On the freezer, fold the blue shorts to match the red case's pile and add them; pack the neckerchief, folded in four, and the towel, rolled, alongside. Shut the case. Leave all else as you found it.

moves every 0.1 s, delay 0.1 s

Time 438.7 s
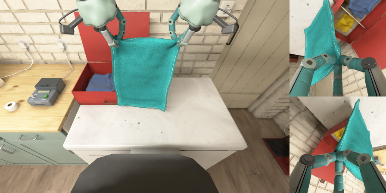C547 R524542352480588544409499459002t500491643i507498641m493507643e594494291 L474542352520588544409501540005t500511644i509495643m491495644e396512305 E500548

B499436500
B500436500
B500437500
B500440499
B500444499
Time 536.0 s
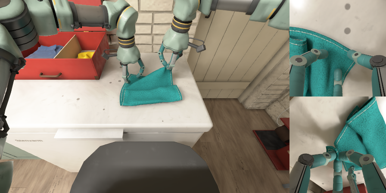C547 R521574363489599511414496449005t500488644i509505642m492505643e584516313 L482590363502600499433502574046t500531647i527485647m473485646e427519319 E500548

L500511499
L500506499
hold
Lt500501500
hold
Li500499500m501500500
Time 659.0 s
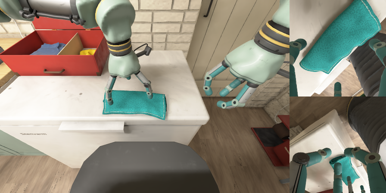C547 R548561308486599509414492449031t500477647i520512646m480512647e622511279 L484576328506600501592495461137t500577646i566462647m433462647e413508310 E500548

L501500500
hold
hold
hold
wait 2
R498499499 L498499499
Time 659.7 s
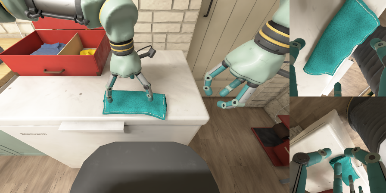C547 R548561308486599509414492449031t500477647i520512646m480512647e622511279 L485577328505600500587496451140t500578646i568461647m433461647e415508311 E500548

hold
hold
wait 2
L500501498500501500500
L502504497500502501500
L504508496500504502500
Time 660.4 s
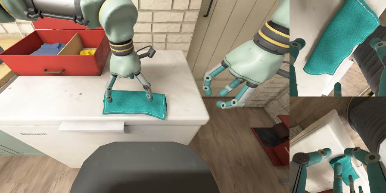C547 R548561308486599509414492449031t500477647i520512646m480512647e621511279 L485577328505600500587496451140t500578646i568461647m433461647e414508311 E500548

L505511495501504502500
L506514495501505503500
L505516495500505503500
L504517497500505502500
L502517498500504502500
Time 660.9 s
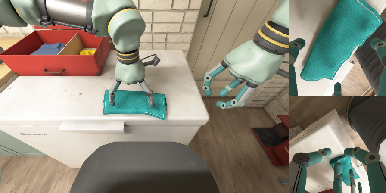C547 R548561308486599509414492449031t500477647i520512646m480512647e621511279 L487582327501600500584499445140t500578646i568461647m433461647e418509313 E500548

L501517498
L500517498
L499517499
L499516499
L499514499
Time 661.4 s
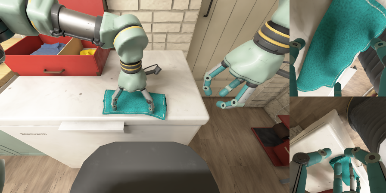C547 R548561308486599509414492449031t500477647i520512646m480512647e621511279 L487590327500600500582500443140t500578646i568461647m433461647e420513315 E500548

L500511499
hold
hold
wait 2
L499499500t500496501i498501501m503501501
L499499501t500491502i491505503m510505503
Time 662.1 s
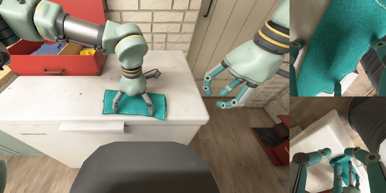C547 R548561308486599509414492449031t500477647i520512646m480512647e621511279 L488594327500600500582500443140t500578646i568461647m433461647e421516317 E500548

L499499502t500495500i497502500m504502500
L499499502t500497499
L499499502i501500498m500500498
L499499503t500498500i499501499m502501499
L499499503t500497500i498502499m503502499
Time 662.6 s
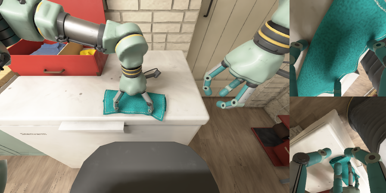C547 R548561308486599509414492449031t500477647i520512646m480512647e621511279 L488594328500600500582500443129t500572646i563463647m438464647e421516317 E500548

L499499502t500496500i497502500m504503500
L499499502t500496500i496502500
L499499502t500497500i496502500m504503500
L499499502t500497500i496502500
Li496502500
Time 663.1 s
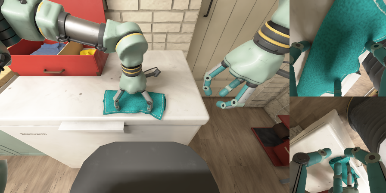C547 R548561308486599509414492449031t500477647i520512646m480512647e621511279 L488594329500600500582500443118t500567646i559466647m443467647e421516317 E500548

L499499501t500497500
Lt500499501i497502501m504502501
Lt500487501i482510500m520511500
Lt500475500i468519497m534519496
Lt500468497i462522492m538522491
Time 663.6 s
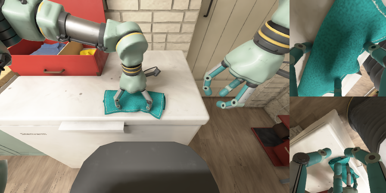C547 R548561308486599509414492449031t500477647i520512646m480512647e621511279 L488594330500600500582500443105t500563647i552470647m449471647e421516317 E500548

Lt500476496i474515493m526515492
Lt500489497i490506496m510506496
L499499500t500507501i510494503m489494504
Lt500521502i527484505m472484506
Lt500523502i530483505m469482506
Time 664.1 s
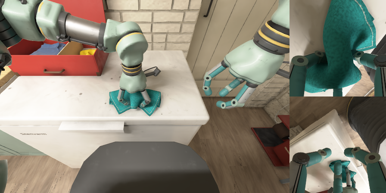C547 R548561308486599509414492449031t500477647i520512646m480512647e621511279 L488594330500600500582500443038t500535645i520488642m481489641e421516317 E500548

Li522487502m476486502
Lm486492500
Lm492495499
Lm495497499
Lt500496500i497502500m504502500
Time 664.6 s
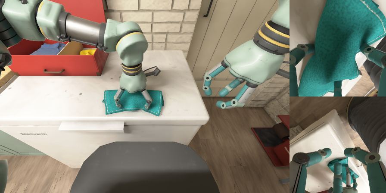C547 R548561308486599509414492449031t500477647i520512646m480512647e621511279 L487594330499600500582500443100t500557647i550471647m449471647e421516317 E500548

Lt500491500i490506500m512507500
Lt500485499i483510499m520511499
Lt500484498i481511497m520512498
Lt500482497i480511496m520512496
L499499500t500487498i487507497m513507497
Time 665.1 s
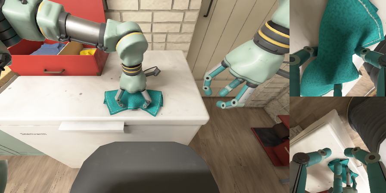C547 R548561308486599509414492449031t500477647i520512646m480512647e621511279 L488594330500600500582500443068t500544646i536480646m464479646e421516317 E500548

Lt500494499i495503499m506503499
L499499500t500505501i506497502m494496502
L499499500t500515502i516491503m484491503
Lt500516502i517490503m482490503
Lt500512501i513493501
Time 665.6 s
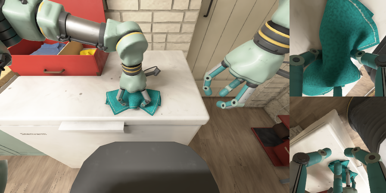C547 R548561308486599509414492449031t500477647i520512646m480512647e621511279 L487594330500600500582500443057t500539645i531482645m469482645e421516317 E500548

hold
Lm496498500
Li501499500
Lt500497500i496502500m504502500
Lt500491500i488506499m512507499
Lt500485498i481511496m519511496
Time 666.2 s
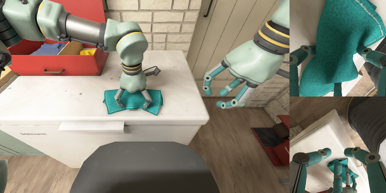C547 R548561308486599509414492449031t500477647i520512646m480512647e621511279 L487594331500600500582500443084t500550646i543475647m456475647e421516317 E500548

Lt500485498i483510496m518510496
Lt500489499i489507498m512507498
L499499500t500494500i496503500m505503500
Li499501501m501500501
Li500500501m499500501
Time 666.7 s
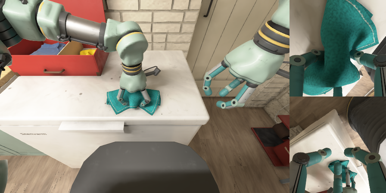C547 R548561308486599509414492449031t500477647i520512646m480512647e621511279 L488594331500600500582500443044t500533645i525486644m476486644e421516317 E500548

Lt500499501i501500502m499499502
Li501499502m498499502
Lt500500501
Lt500499500
hold
Lt500499500
Lt500503500i503499500m496498500
Lt500510501i509495501m490494501
Lt500515500i514492500m486491500
Lt500514500m487492500
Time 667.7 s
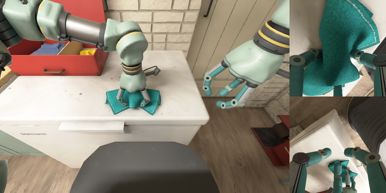C547 R548561308486599509414492449031t500477647i520512646m480512647e621511279 L487594331500600500582500443058t500538647i532482647m469482647e421516317 E500548

L499499498t500508500m489493500
Lm492495500
hold
Lt500502500i503499500m494497500
hold
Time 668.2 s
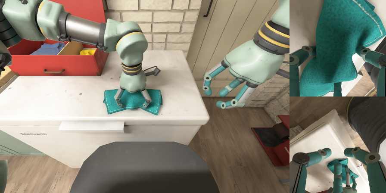C547 R548561308486599509414492449031t500477647i520512646m480512647e621511279 L487594331500600500582500443083t500549647i541476647m455474647e421516317 E500548

Lt500504500i504498500m497499500
Li503498500m501500500
L499499498t500505500i504497500m500499500
hold
Lm499500500
L500499498
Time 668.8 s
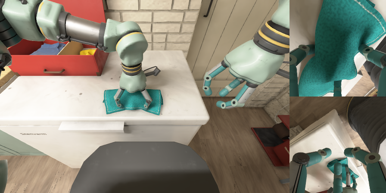C547 R548561308486599509414492449031t500477647i520512646m480512647e621511279 L487594330500600500582500443093t500555647i547473647m453472647e421516317 E500548

Lt500503500i503498500m497499500
hold
L499499498
hold
Lt500503500i503499500m497498500
hold
Li502499500m498499500
hold
Lt500503500i503498500m497499500
